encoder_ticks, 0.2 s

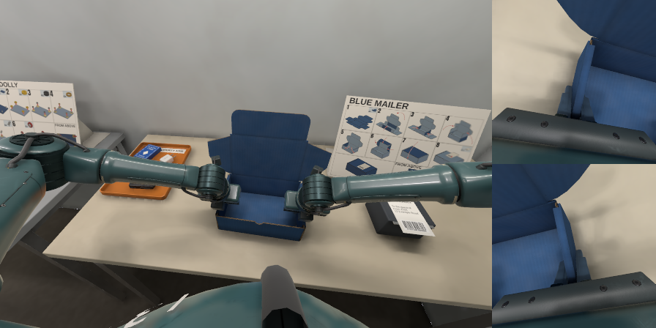R joints 87 30 -116 107 -128 63 94, 472 -105 30, 40 0 -91, -2 -100 -1, 9. L joints 78 37 -106 109 -133 68 85, 477 130 32, 43 0 -90, 0 -100 0, 10. Torso joints 400. Base. Camera 109 11 534, 74 10 -67, 14 -99 0
3034,2387,731,3266,593,2770,3113,9,2940,2469,844,3287,530,2817,3018,10,400,0,0,2048

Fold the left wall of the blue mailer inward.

3022,2391,720,3273,536,2758,3135,8,2917,2464,828,3273,486,2802,3035,9,398,0,0,2048
